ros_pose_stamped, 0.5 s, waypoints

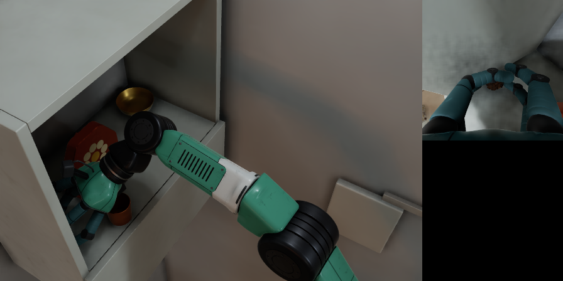R 425 551 1495, -19 79 -59, 97 24 0, 0, tips 18 21 113, 18 29 147, -18 29 147, -18 -29 147. Camera -80 379 2221, 66 -16 -74, -23 -97 0
pose: {position: {x: 0.4249, y: 0.5506, z: 1.4945}, orientation: {x: -0.551, y: -0.701, z: -0.282, w: 0.355}}
gripper: {position: 0.0000}
thumb: {thumb_x: 0.0184, thumb_y: 0.0215, thumb_z: 0.1130}
index: {index_x: 0.0184, index_y: 0.0294, index_z: 0.1466}
middle: {middle_x: -0.0184, middle_y: 0.0294, middle_z: 0.1466}
ring: {ring_x: -0.0184, ring_y: -0.0294, ring_z: 0.1466}

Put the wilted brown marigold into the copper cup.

pose: {position: {x: 0.4260, y: 0.5589, z: 1.4864}, orientation: {x: -0.487, y: -0.733, z: -0.263, w: 0.396}}
thumb: {thumb_x: 0.0184, thumb_y: 0.0208, thumb_z: 0.1113}
index: {index_x: 0.0184, index_y: 0.0297, index_z: 0.1466}
middle: {middle_x: -0.0184, middle_y: 0.0297, middle_z: 0.1466}
ring: {ring_x: -0.0184, ring_y: -0.0297, ring_z: 0.1466}
